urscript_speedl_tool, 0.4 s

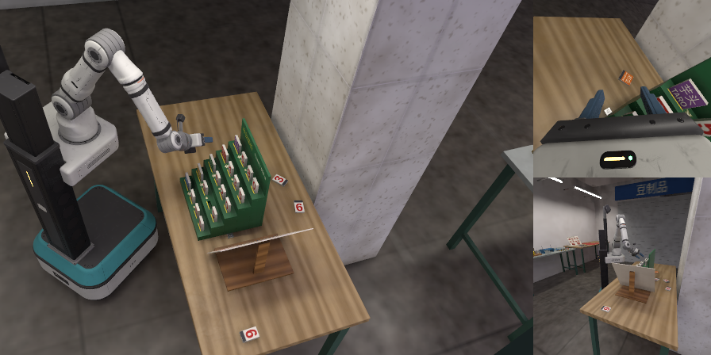R -103 1377 1309, 46 61 65, 87 -46 -18, 66. Base. Camera 1572, 9 77 64, 99 -11 0

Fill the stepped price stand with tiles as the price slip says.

speedl(in_tool([0.089, 0.010, 0.135, 1.00, 0.00, -1.18]), a=5)
rq_move(103)
set_base([0.000, 0.000, 0.000])
